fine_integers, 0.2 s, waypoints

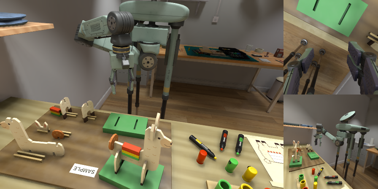R 562 -39 960, -1 1 -100, 51 -86 -1, 62. Base. Camera 1071 147 1251, -84 -17 -51, -22 97 5
56247,-3924,96022,-30240,-8223,86,6213,0,0,0

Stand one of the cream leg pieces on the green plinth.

59129,-9138,95225,-31281,-3313,-5,6214,3,-28,0
